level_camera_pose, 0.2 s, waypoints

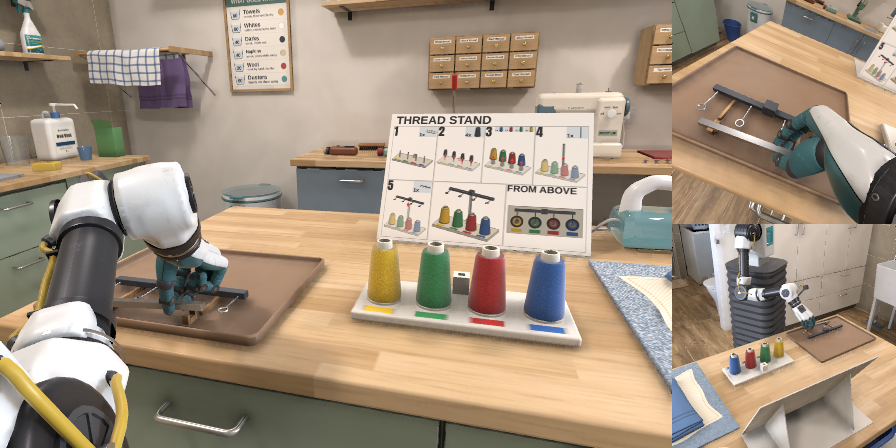R -238 284 587, -33 94 10, 29 0 96, 6, tips 15 35 124, 24 56 125, 6 56 125, -10 40 60, -21 40 54. Base. Camera 317, -1 28 96, 100 2 0
R441571397467594510529500596006t500500500i500500500m500500500r500500500l500500500 B500500500

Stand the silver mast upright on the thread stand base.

R448556399477597507528500596000t501510497i499494498m500497499r500501497l500501498
